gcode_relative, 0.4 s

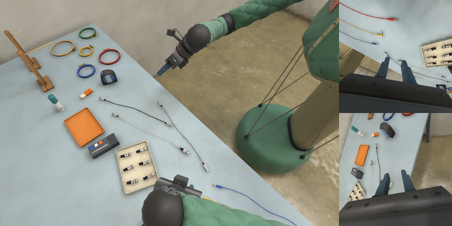R 773 233 918, 65 16 -74, -15 -93 -34, 32. L 611 681 926, -12 -45 -88, 99 -16 -5, 32. Camera 604 818 1527, 13 -53 -84, -98 -19 -3

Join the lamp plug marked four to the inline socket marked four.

T1 G91 G1 X-4.1 Y21.2 Z-8.8 A-0.9 B3.2 C-6.3 S32.2
T2 G91 G1 X36.1 Y-7.2 Z-8.1 A2.3 B2.1 C-8.9 S32.4
